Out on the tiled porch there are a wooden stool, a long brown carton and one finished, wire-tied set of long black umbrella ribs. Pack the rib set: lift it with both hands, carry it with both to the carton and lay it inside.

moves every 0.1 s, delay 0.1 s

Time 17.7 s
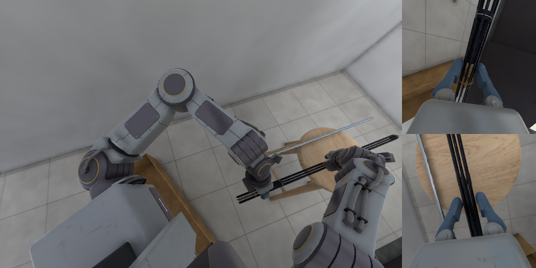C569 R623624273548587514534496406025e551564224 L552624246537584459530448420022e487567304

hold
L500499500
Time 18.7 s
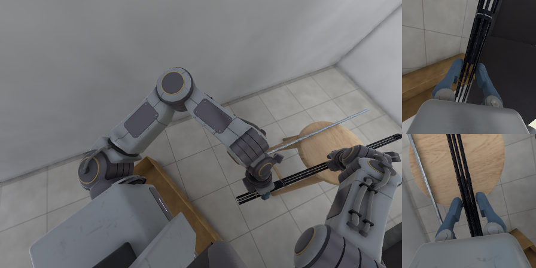C569 R623622273548587514534496406025e551562224 L552622246537583459529448420022e487567305

R498500500 B464545443
B461550438
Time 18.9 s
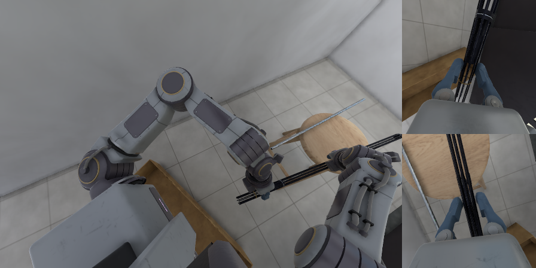C569 R623622272548587514534496406025e553562225 L552622246537584459529448420022e488567305

B459553435
B459555433
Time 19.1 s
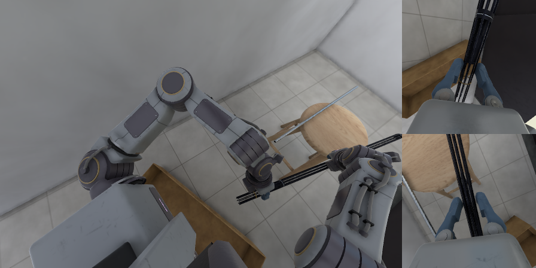C569 R623622272548587514534496406025e553562225 L552622246537584459529448420022e488567305

B459554432
L500500501500500500500 B460553434
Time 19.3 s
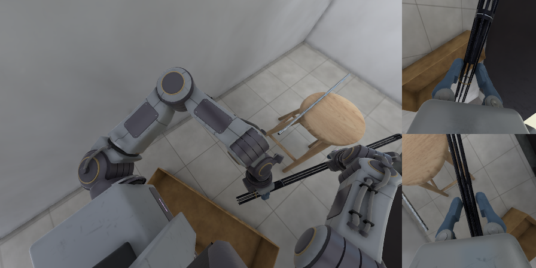C569 R623622272547587514534496406025e553562225 L552622246537584459529448420022e488567305

B462550438
B465545444
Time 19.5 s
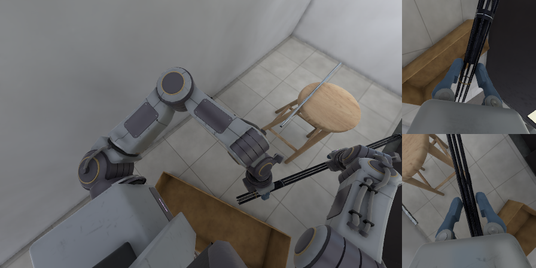C569 R623622272547587514534496406025e553562225 L552622246536584459529448420022e488567305

B469539451
L501499501 B475532460
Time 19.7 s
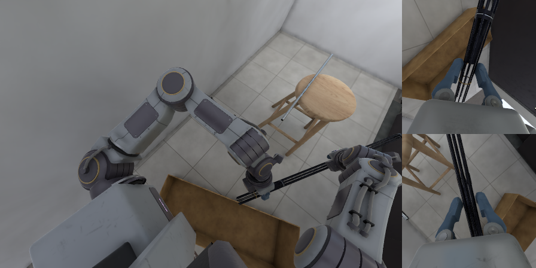C569 R622622272547587514534497406025e553562224 L552622246536584459529448420022e488567305

B481524469
R504498501 B487516480
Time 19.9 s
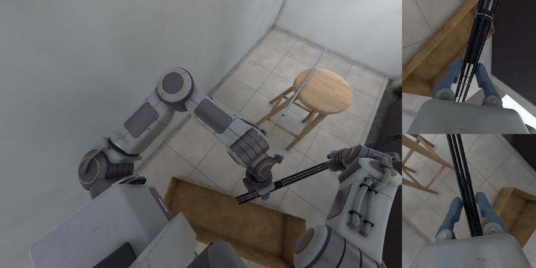C569 R622622272547587514534497406025e552562224 L552622246536584459529448420022e488567305

R504498500500500500500 B494507490
hold
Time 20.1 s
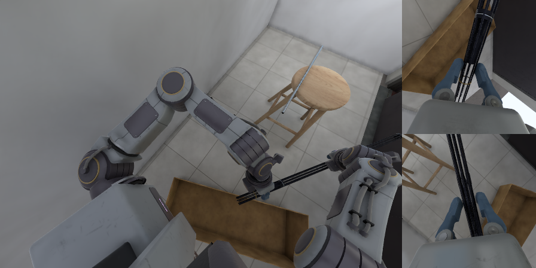C569 R622622273547587514534497406025e551562223 L552622246536584459529448420022e487567305

hold
R503499500
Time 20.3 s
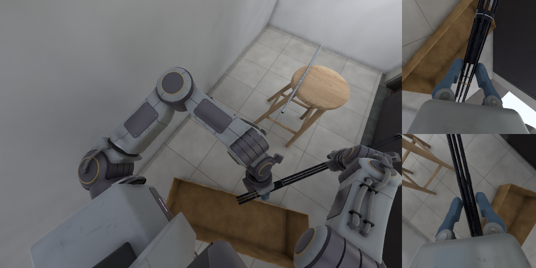C569 R622622272547587514534496406025e550562223 L552622246536584459529448420022e487567305

hold
hold
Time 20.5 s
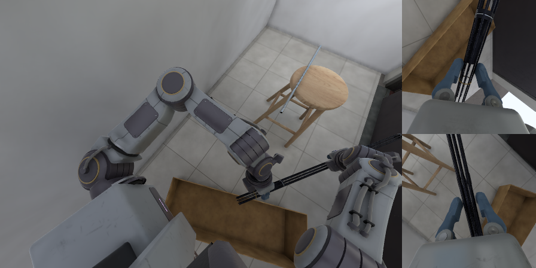C569 R623622272547587514534496406025e550562223 L552622246536584459529448420022e486567305

hold
hold
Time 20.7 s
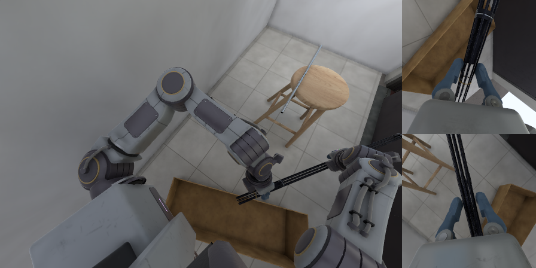C569 R622622273547587514534497406025e550562223 L552622246536584459529448420022e487567305

hold
hold
